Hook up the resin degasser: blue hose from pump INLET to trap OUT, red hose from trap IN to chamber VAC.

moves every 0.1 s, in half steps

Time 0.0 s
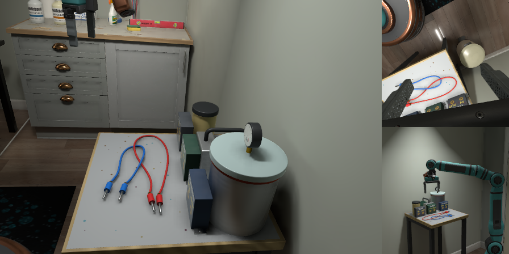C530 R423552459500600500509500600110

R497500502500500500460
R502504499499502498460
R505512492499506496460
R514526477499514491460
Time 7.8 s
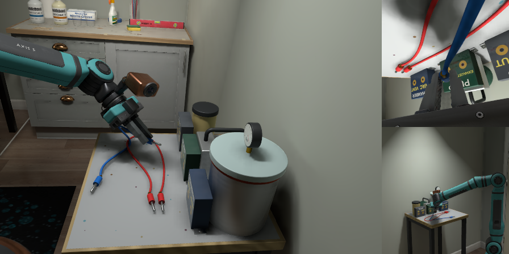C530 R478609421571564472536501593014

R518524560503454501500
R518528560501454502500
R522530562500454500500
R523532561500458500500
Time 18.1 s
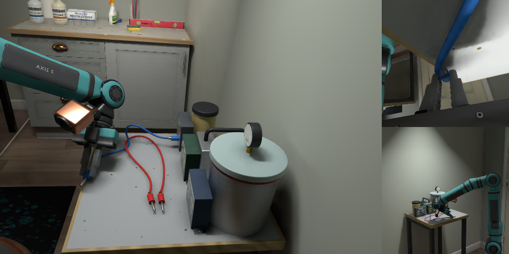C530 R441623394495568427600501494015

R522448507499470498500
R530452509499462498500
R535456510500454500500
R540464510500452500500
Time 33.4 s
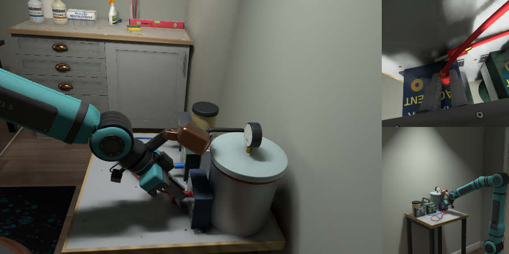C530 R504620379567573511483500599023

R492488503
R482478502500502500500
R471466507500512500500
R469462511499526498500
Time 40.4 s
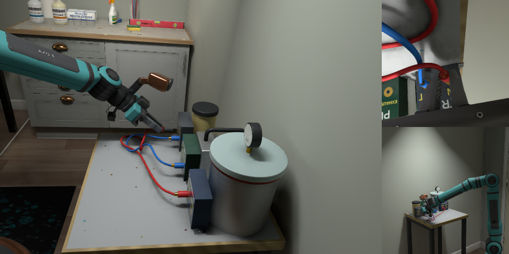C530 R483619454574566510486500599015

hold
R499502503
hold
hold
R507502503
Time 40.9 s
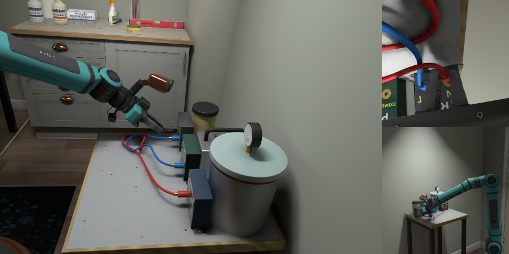C530 R483619454575566511486500599015

R512500504
R519500504
R520500506
R520500506501502497500
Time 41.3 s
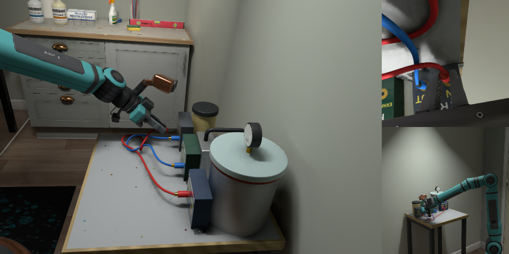C530 R487619455574566511486500599015

R520500506
R520500506
R522500505500500500500
R522502505
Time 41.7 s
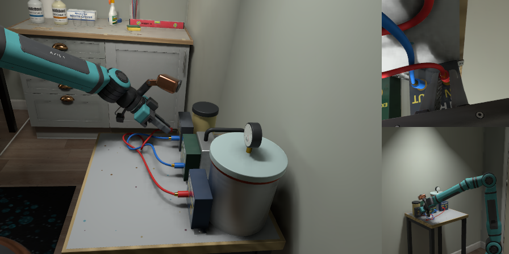C530 R490619455575566510486500599014

R525502505
R529502507
R529502507
R530502506
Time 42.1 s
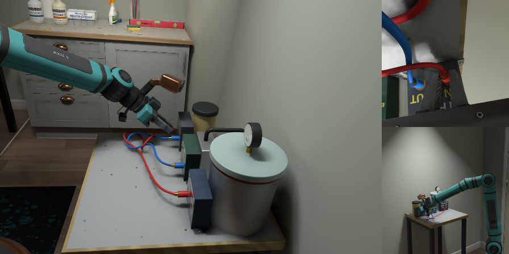C530 R492619455574567510487500599015

R536502508
R540502510
R542502509
hold
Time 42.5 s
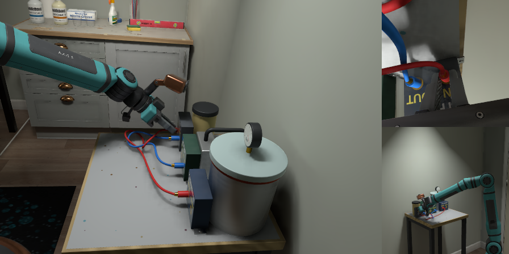C530 R495619456574567510487500599015

hold
R512502504
R505500504
R497502502
R494500502
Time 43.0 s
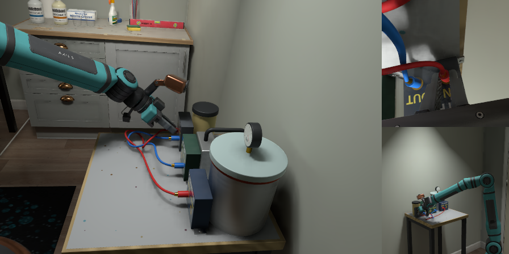C530 R495619456574566510486500599014

R493500500
R493500500
hold
hold
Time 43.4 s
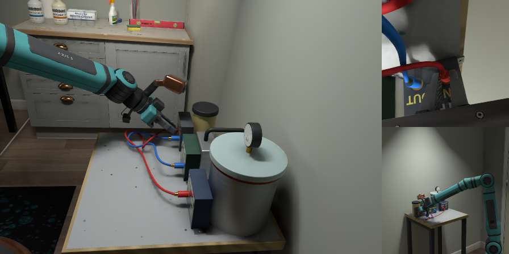C530 R495619456575565511486500599014

R496500501499502498524
R496498501
R491492501
R484482501500500500500
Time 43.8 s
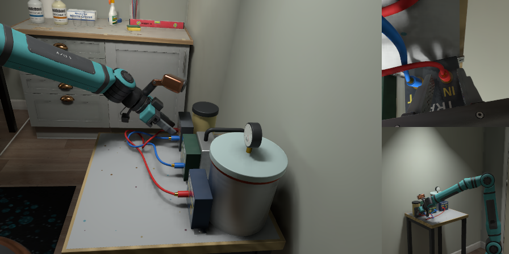C530 R494619456575565510487500599038

R468464499
R456446498
R443432494
R437430496
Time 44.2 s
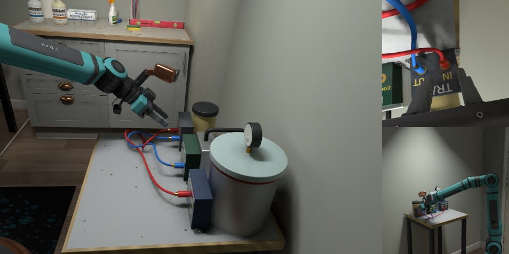C530 R486610455575565510487500599038

R437434496
R445446496
R458462498
R471476500
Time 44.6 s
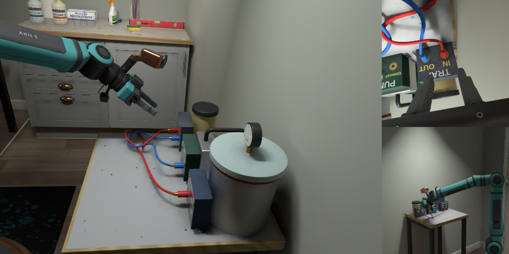C530 R478600454575565510486500599038

R484488501
hold
hold
hold
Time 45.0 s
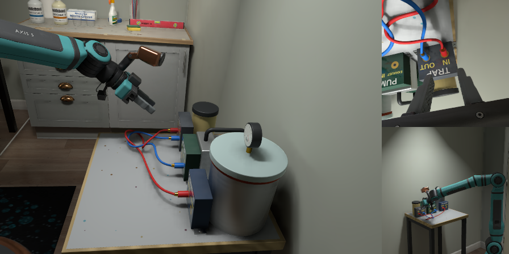C530 R477599453575565510487500599038

hold
hold
hold
hold
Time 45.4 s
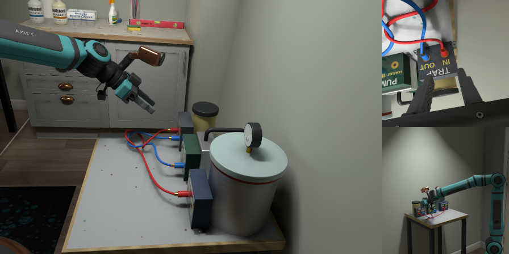C530 R477599453575565510487500599038

hold
hold
hold
hold
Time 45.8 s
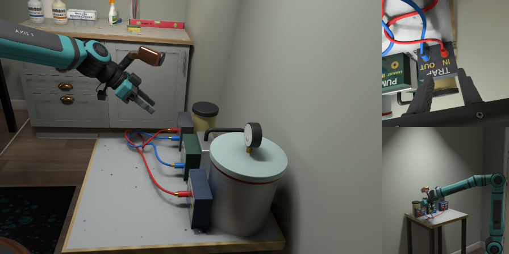C530 R477599453575565510487500599038

done
